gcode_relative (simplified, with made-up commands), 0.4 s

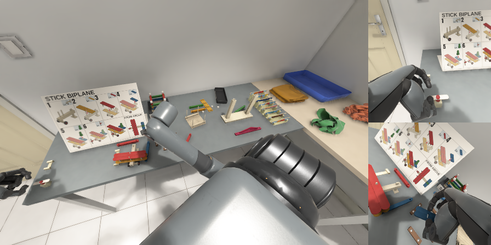R 468 -181 107, -12 1 -99, 99 -12 -12, 9, tips 17 28 108, 25 62 109, 6 45 64, -14 42 56. L 628 358 63, -7 -54 -84, -99 13 0, 9, tips 17 -28 108, 26 -64 109, 6 -43 75, -13 -40 67. Base. Camera 111 -48 609, 52 -41 -75, -62 -78 0

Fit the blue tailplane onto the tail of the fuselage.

T1 G91 G1 X35.4 Y61.2 Z-6.2 A-0.9 B-0.5 C-15.6 S0.0
T2 G91 G1 X0.0 Y0.0 Z0.0 A0.0 B0.0 C0.0 S8.9
